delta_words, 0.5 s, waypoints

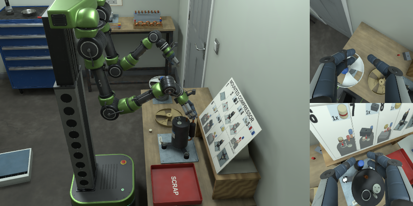R 220 956 1213, 58 75 -33, -27 -21 -94, 26, tips 0 -22 145, 12 21 147, -12 21 147. L 144 898 1686, 45 85 28, 52 0 -85, 29, tips 0 23 146, 12 -22 146, -12 -22 147. Base. Camera 2017, 0 59 81, 100 -1 0

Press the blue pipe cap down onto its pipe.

R left 8 up 10 near 24 tipaway 17 ccw 14 tipright 2 open 1t500500500i500500500m500500500 L near 1 open 1t500500500i500499500m500500500 B500500500
